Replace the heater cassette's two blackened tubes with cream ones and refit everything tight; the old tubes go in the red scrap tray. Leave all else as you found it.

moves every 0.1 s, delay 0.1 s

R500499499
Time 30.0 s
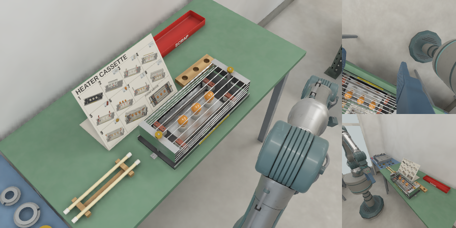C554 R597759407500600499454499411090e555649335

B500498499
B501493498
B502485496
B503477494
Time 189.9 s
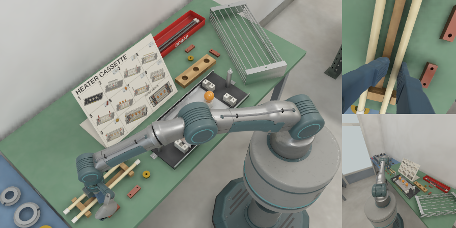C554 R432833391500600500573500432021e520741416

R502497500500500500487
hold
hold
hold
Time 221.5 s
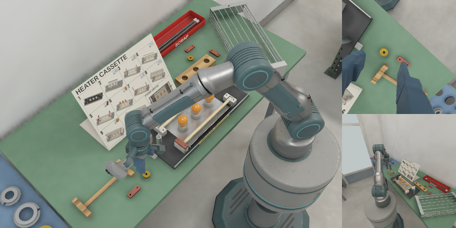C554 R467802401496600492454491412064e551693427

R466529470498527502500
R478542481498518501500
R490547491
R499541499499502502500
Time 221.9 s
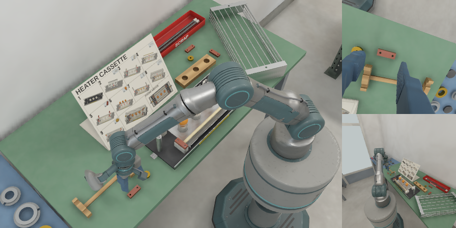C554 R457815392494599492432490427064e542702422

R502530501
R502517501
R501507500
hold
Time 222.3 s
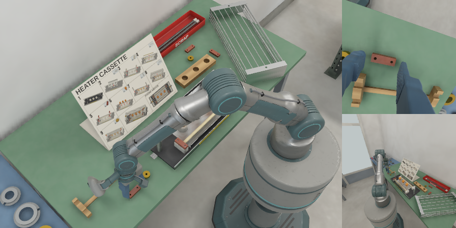C554 R457826393492599492432489428064e538707420

hold
R501504501500499500500
R502509501500498500500
R502515501
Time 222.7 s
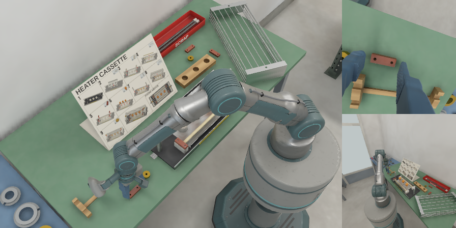C554 R457828393493599491433489427064e537709420

R502516501
R503514502
R503508503
R503503502
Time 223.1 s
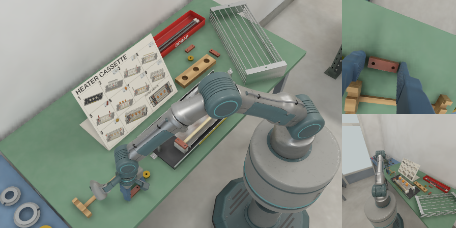C554 R457834393493599491433489426064e535711420

hold
hold
R501499500500499500484
hold
hold
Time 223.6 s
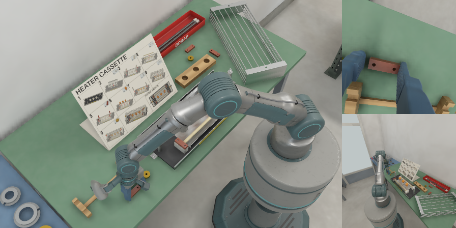C554 R457834394493599491434489426064e535711420

hold
hold
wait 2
R502499500500500501490
hold
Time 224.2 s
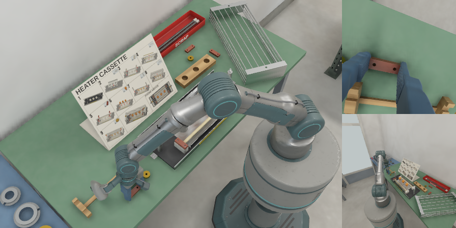C554 R457834394493599492434489426055e535711420

hold
R501499500
hold
hold
R501490500
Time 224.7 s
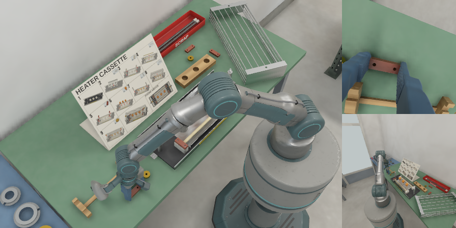C554 R458834394493599492434489426055e535711420

R501479500
R502463502500499500500
R505453506500496500500
R512452521501486500500
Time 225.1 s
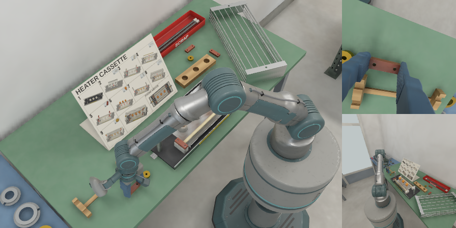C554 R458825394492599491435489425055e538707421

R520459538502475499500
R526468551502468499500
R529474556502465498500
R530476557502463498500
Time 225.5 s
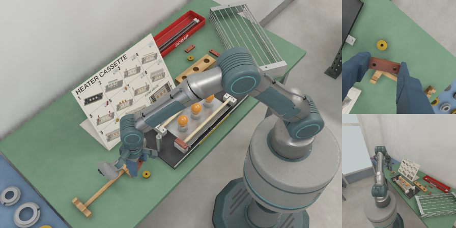C554 R467808413496599491471490405055e550693432

R530476557502463498500
R530476557502463499500
R530477558501463499500
R529477558500462498500
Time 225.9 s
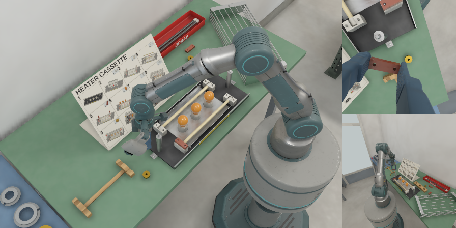C554 R477800432500600491516491402055e557687440

R529478558500462498500
R529484557500463498500
R528497552500467498500
R518524535500478498500
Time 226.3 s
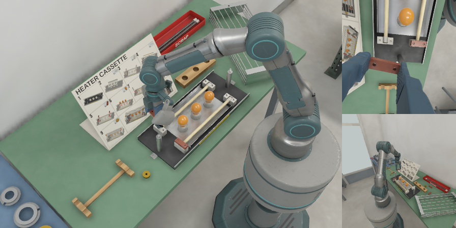C554 R488793455506599491563489423055e566682448

R509549516500490499500
R502560504
R501554500501499500500
R502539500
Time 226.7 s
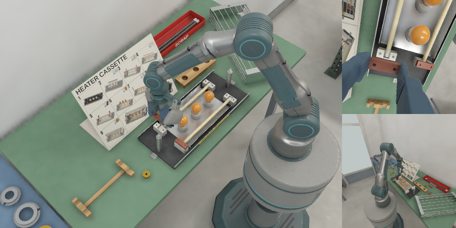C554 R491814462509599492573488433055e557688453

R502525500
R502510500
R502503500
hold
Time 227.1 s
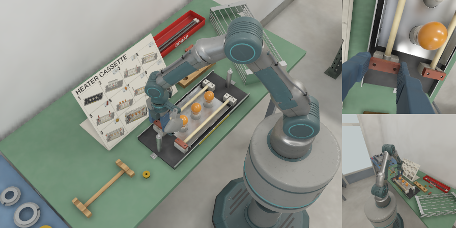C554 R491821462509599492573488433055e553691454

R501499500
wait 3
R501500500
R501503500
R501504500
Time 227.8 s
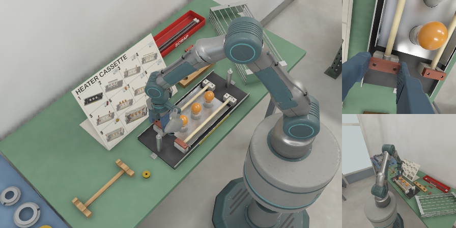C554 R491821462509599492573488433055e553691454

R502504500
R502504500
R502504500
R501504500
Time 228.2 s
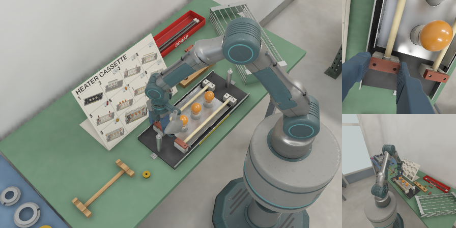C554 R491824462509599493573488433055e552692454

R501503500
R501503500
R502505500
R502507500499500500500
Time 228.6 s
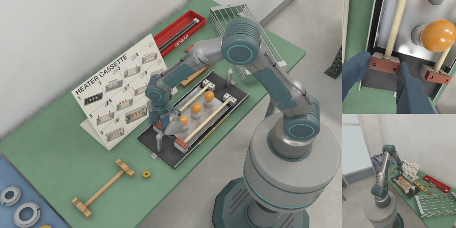C554 R491825462508599493573489433055e551692454

R502508500
R501499500500500500500
hold
hold
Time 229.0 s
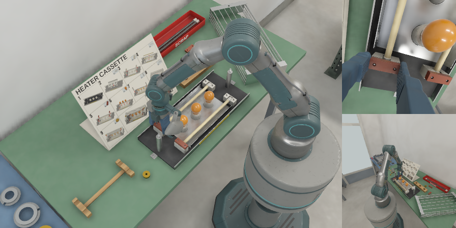C554 R491825462508599492573489433055e551692454

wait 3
R502499500500500500510
R502499500500500500509
hold
hold
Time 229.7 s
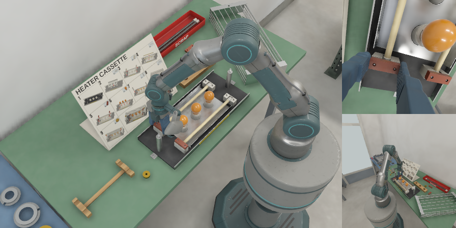C554 R491825462509599492573488433061e551692454

hold
R502497500
R503494499
R503488498
R502481499
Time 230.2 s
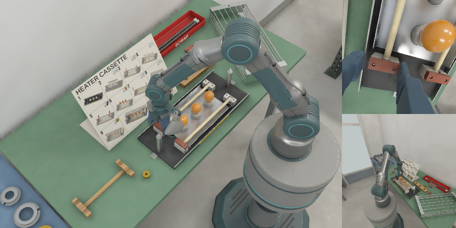C554 R492824462509599492573488433064e552692454

R501468500
R502455501
R503447508500503500500
R506448520500507500500
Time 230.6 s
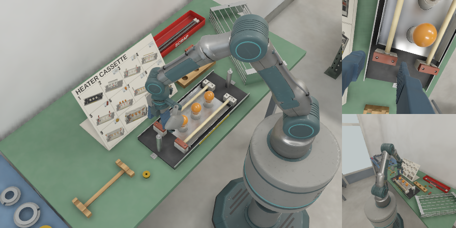C554 R492813461508599492573489433064e558687453

R508462538501514500500
R511480554501520500500
R512492563501523500500
R513496565501524500500
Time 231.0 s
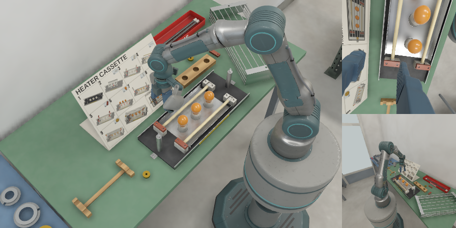C554 R494797475506599492560490421064e567682457

R514496564502524500500
R514496564502524501500
R514496565502524501500
R514497565501524500500
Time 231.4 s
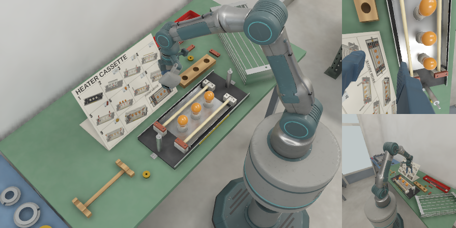C554 R499796501503600491531491405064e569683467

R513497565501524500500
R513497565501524500500
R513496564501524501500
R513497564501524501500
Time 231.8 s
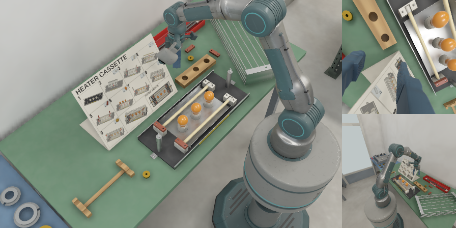C554 R505795531499600491493491401064e570689482

R513496564501524500500
R513496564500524500500
R513496564500524501500
R513497564500524501500
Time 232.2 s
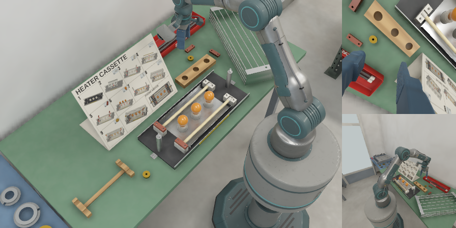C554 R509793557496599491460490409064e570697496

R512505560500522500500
R510517554499520500500
R507536536500514500500
R503552517
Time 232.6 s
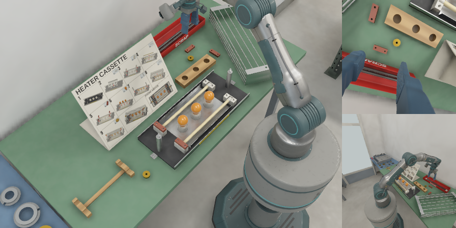C554 R513796578493599491437488423064e570707508

R500558501
R499555498501500501500
R500543498
R501530498
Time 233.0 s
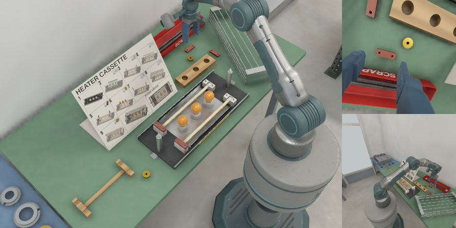C554 R514820583492599491433488427064e567718515

R500515498501500500500
hold
hold
hold
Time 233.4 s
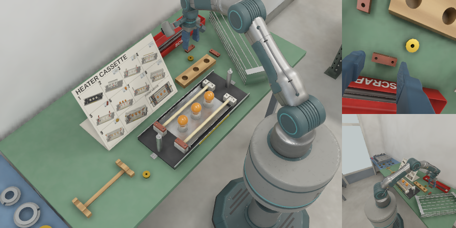C554 R514826583492599491433488427064e566720516

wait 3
R500499497
R499499497
hold
hold
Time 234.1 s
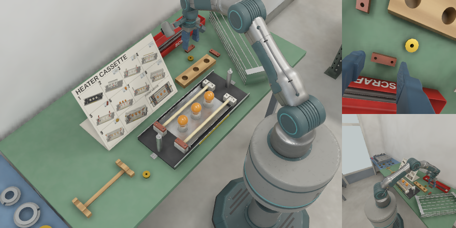C554 R514826582492599492433489427064e566719516

hold
R501507499
R502516499
R503520500
R503516501
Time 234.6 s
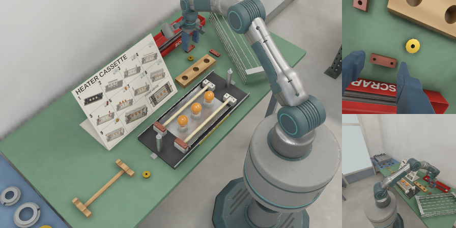C554 R514829582492599492433489427064e566721517

R502509500
R501502499
hold
R500498499500501500484
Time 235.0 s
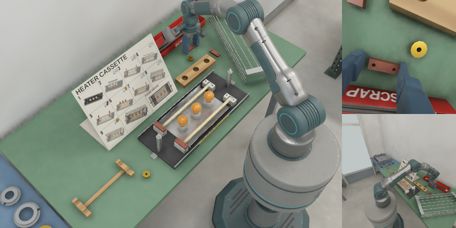C554 R515834583492599492433488427064e565723518

hold
R500499499500500500500
hold
hold
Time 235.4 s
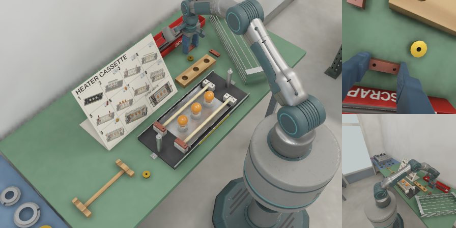C554 R515834583492599491432488427055e565724518

hold
R500490498500500500490
R501480498500501500500
R503466493501505500500
R505460486501511499500
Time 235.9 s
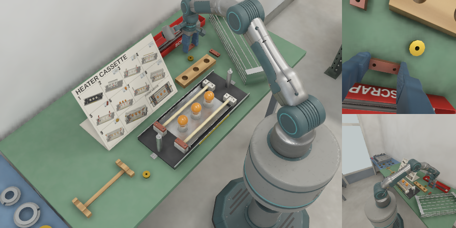C554 R515831583492599492432488428055e566722517

R510466470501523498500
R515480455500535498500
R519490447500543498500
R520493446500544499500
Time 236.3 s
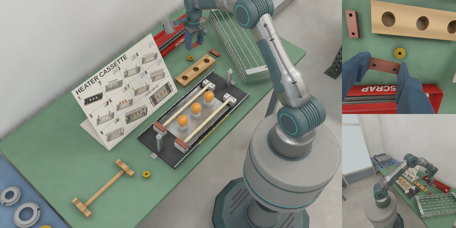C554 R520818570492600496410491458055e572701503

R520494446500544499500
R520494446500544500500
R519493446500545501500
R519495447500544501500
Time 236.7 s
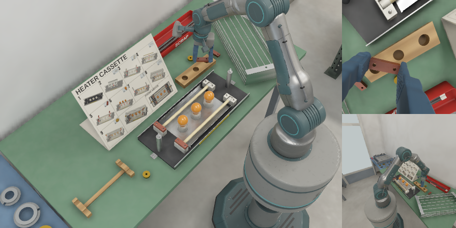C554 R527817551491600502401491512055e577691492

R517499453500538501500
R514505462500530501500
R508511478500518501500
R503515490499508500500
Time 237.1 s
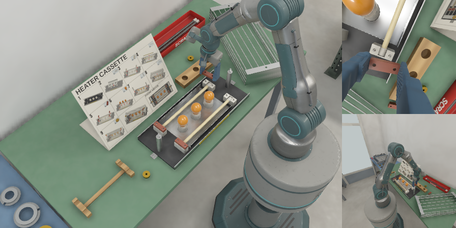C554 R534817532492599507422489561055e582682479

R501511498499502500500
hold
hold
hold
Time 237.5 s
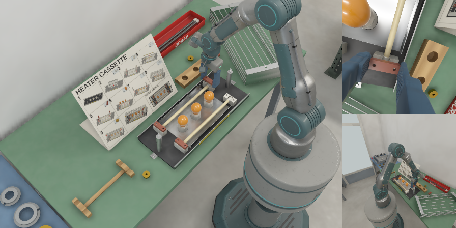C554 R534821530492599507426489566055e580683480

hold
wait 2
R501499500
hold
hold
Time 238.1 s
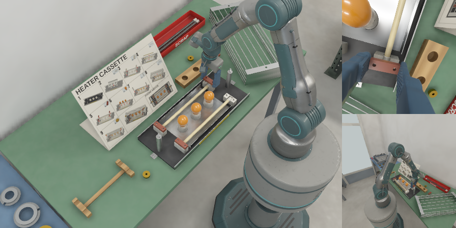C554 R534821530492599507426489566055e580683480

hold
R500500499
R500502498
R500504498
R500505499
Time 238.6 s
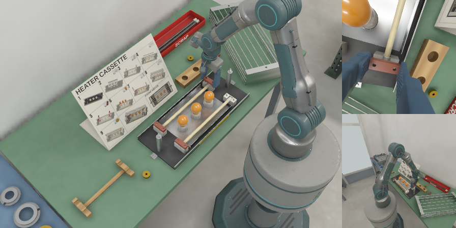C554 R534822530492599507426489566055e580683480

R501505500
R501504500
R501504499
R500504499
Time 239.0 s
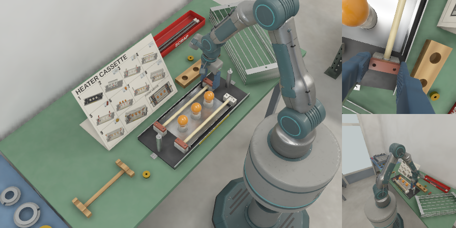C554 R534824530492599507426489567055e579684481

R500504499
R500505499
R501507499
R501509499
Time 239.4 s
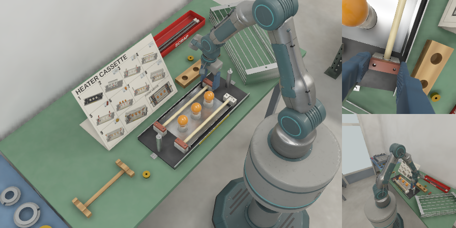C554 R534825530492599507426490567055e578685482

R501498499500500500500
hold
hold
hold
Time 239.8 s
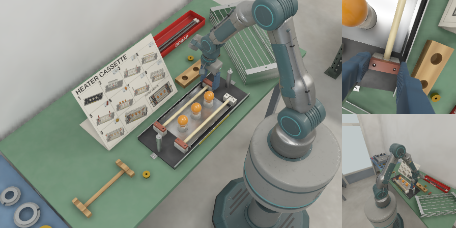C554 R534825530492599507426490567055e578685482

hold
hold
R501498499501500501510
R501498499501500501509
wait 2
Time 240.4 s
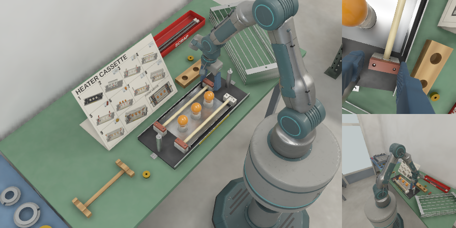C554 R534825530491599508426488566065e579685482

hold
R500496500
R499493501
R499486501
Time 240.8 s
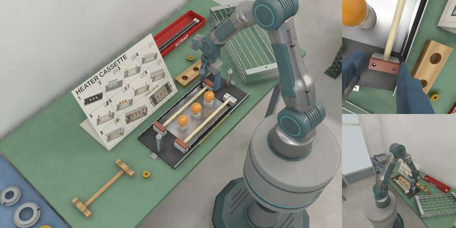C554 R534824530491599508426488566064e579685482

R501482504
R504483518
R507488535
R509496549
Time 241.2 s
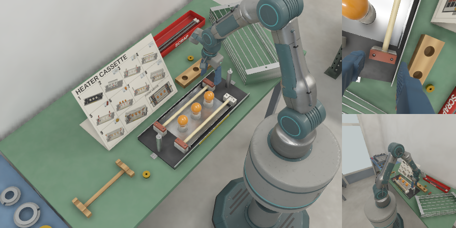C554 R535818535491599508426488566064e581683480

R511502556
R512505559500501500500
R512505560
R512505560
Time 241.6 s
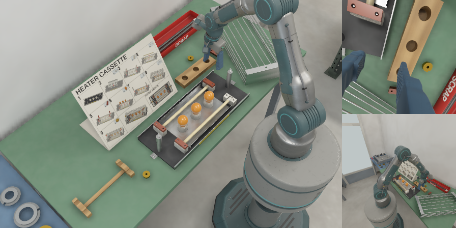C554 R539819558491599507427489567064e582689492

R512505558
R510505552
R508506542
R505509526
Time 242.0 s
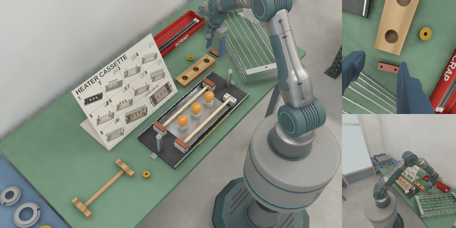C554 R543822583491599506427489567064e582701509

R502511512
R500507503
hold
hold
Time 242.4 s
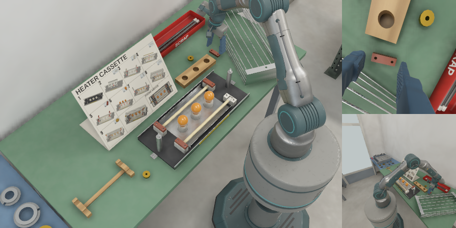C554 R544826586491599507427489567064e582704512

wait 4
R500498498
hold
hold
R499499498
hold
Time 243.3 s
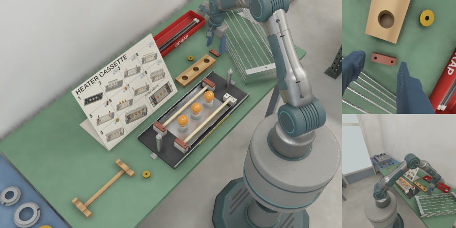C554 R544825586491599507427489567064e582704512

hold
R501502498
R501506498
R501512498
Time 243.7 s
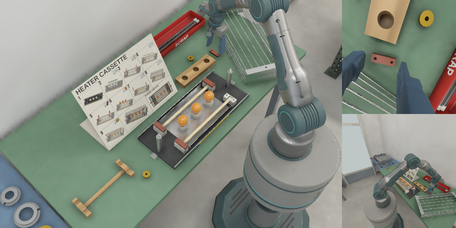C554 R544826586491599508427489567064e582704512

R501516499
R501516498
R502511497
R502505497
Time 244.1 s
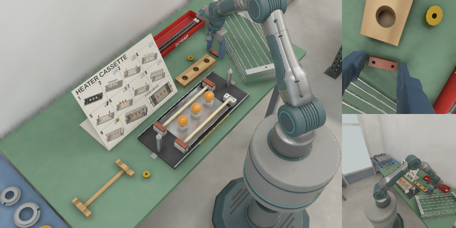C554 R544832586491599507427489567064e581707514

R502501497
hold
R500498499500500499484
hold
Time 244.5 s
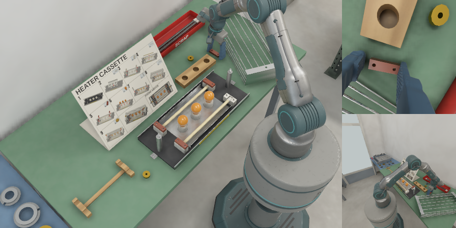C554 R545834585491599507427489567064e581708514

hold
R500499498
hold
hold
